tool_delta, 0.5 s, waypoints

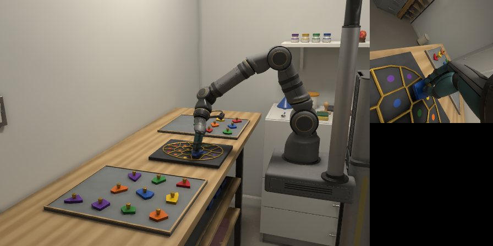R 37 456 1228, -21 98 -8, -17 -11 -98, 5, tips 13 29 104, 20 47 105, 5 47 106. Base. Camera 512, -1 28 96, 100 2 0

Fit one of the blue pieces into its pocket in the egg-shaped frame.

R503499504499494489495t499508497i499497499m500495498
